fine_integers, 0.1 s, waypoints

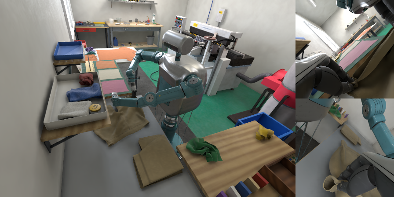R 334 -197 73, 2 10 -99, 16 98 10, 0, tips 14 39 124, 22 48 125, 3 49 125. L 512 -210 62, 0 -47 -88, 0 88 -47, 0, tips 16 -38 125, 22 -51 126, 8 -50 126. Base. Camera 678 831 860, -35 -73 -59, -92 38 7
33361,-19706,7280,2536,31185,1608,0,1363,3850,12402,2196,4765,12479,332,4941,12536,51224,-20953,6249,-16,-30454,7581,0,1589,-3801,12542,2164,-5108,12589,840,-5046,12612,0,0,0

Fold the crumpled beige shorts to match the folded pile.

33438,-22094,7139,-108,31400,1603,0,1892,7000,10802,1755,2626,11297,552,3801,11911,51207,-20965,6231,134,-30500,7586,0,1963,-7458,10731,1836,-2758,11395,463,-3814,11920,15,2,1
